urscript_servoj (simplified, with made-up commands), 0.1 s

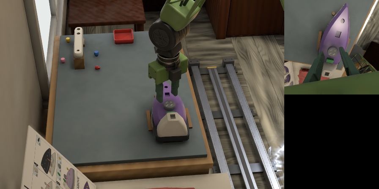R joints -1 25 132 1 24 23, 615 12 107, -1 0 -100, -38 -92 0, 45. Torso joints 586. Base. Camera 70 962 1054, 42 -63 -65, -83 -55 0
servoj([-0.0200, 0.4351, 2.2998, 0.0100, 0.4136, 0.4047])
rq_move(145)
set_torso([0.586])
set_base([0.000, 0.000, 0.0000])

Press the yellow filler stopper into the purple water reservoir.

servoj([0.0011, 0.4440, 2.1975, 0.0076, 0.5063, 0.3774])
set_base([0.000, 0.000, -0.0001])
